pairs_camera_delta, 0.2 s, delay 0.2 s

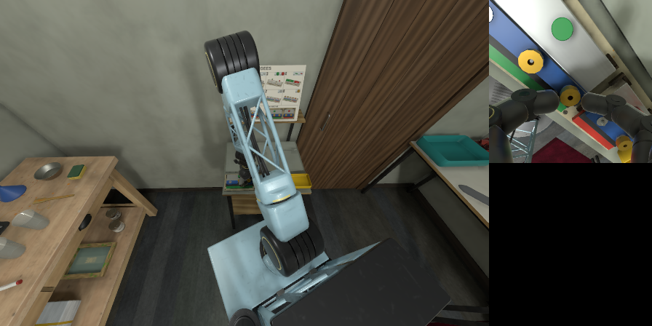R 28 112 1049, 8 56 82, 69 -63 36, 24, tips 0 -25 158, 30 115 165, 0 22 160, -30 112 166. Camera 937, 0 -63 -78

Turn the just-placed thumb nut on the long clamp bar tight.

position x=+1 y=+1 z=+1 rotation rx=+0.0 ry=-15.3 rz=-18.8 grip=+1 thumb thumb_x=+0 thumb_y=-1 thumb_z=+0 index index_x=+0 index_y=+10 index_z=-8 middle middle_x=+0 middle_y=+0 middle_z=+0 ring ring_x=+0 ring_y=+12 ring_z=-10
